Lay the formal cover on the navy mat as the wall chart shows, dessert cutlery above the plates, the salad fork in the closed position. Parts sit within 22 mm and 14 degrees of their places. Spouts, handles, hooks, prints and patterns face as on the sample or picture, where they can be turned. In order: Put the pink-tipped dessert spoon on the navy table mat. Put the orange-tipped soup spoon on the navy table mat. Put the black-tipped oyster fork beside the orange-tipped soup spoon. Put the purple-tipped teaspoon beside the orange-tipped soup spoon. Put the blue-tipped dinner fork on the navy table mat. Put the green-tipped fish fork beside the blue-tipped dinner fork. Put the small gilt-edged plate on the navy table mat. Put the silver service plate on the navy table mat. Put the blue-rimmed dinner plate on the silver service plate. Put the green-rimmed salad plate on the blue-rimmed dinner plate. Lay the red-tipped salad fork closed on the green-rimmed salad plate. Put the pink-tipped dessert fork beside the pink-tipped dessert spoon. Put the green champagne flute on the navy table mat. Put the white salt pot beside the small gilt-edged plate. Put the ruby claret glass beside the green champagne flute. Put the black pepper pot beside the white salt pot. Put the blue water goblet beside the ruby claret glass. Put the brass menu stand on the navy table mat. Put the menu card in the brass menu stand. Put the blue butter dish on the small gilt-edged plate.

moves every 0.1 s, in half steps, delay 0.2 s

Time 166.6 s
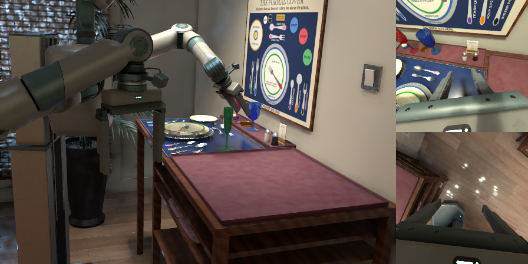C515 R467583470500600500426500433128e397553440 L559600700557574536554500416058e477522743

L582568552503536493500
L558552533
L534530518
hold
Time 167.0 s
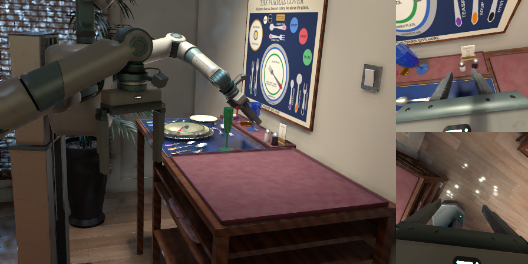C515 R467583470500600500426500433128e397553440 L573611710566571523532500405058e472532750

hold
hold
hold
hold
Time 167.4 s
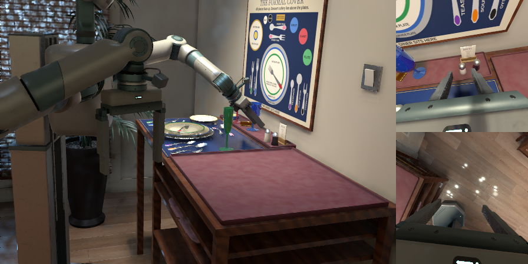C515 R467583470500600500426500433128e397553439 L575613711567571522531500405058e473533750

hold
L500500500
hold
hold
L498498499
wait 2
L505506504500502500496
L514518508
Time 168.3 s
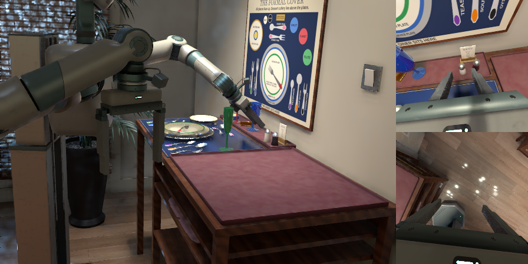C515 R467583470500600500426500433128e397553440 L576614711567571522531500405058e473533750

L531536514500500500496
L545552518
L551558519e536528475
L549554518e533528476
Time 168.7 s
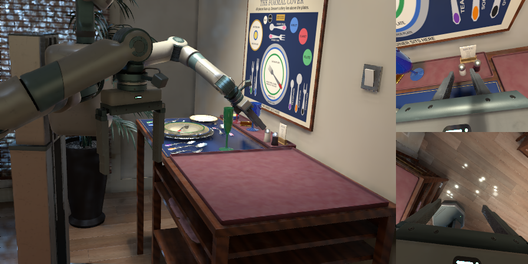C515 R467583470500600500426500433128e397553439 L580618712567571522531500405050e475536748

L539544516e527524479
L530534511e521520483
L523522508e518512484
L515516507
